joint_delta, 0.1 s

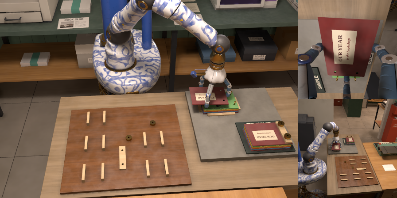R joints -23 37 36 95 -25 56 -78, 385 367 79, 1 0 -100, -82 57 0, 125, tips 0 -72 147, 61 38 148, -60 32 148. Torso joints 573. Base. Camera 1400 -70 995, -74 12 -66, 16 99 0

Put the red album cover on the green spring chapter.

R491511500483496506497486t500511502i493492502m506493501 B500500500
